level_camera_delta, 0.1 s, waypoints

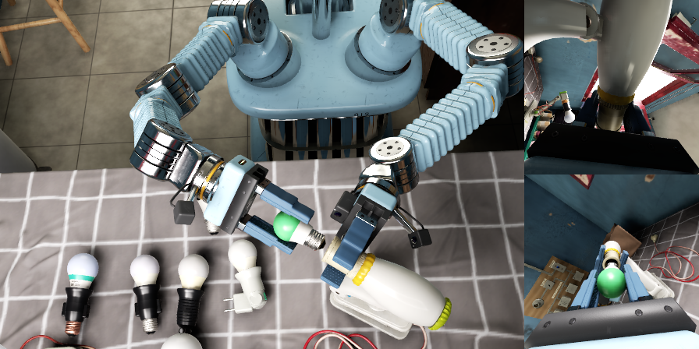R -13 745 269, 85 15 -51, -45 70 -55, 44. L 44 750 215, -45 -34 -83, 30 -93 22, 42. Camera 1731, -7 90 43, 100 8 0

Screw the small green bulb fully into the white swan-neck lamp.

R507501496499500501497 L500500500500501500490
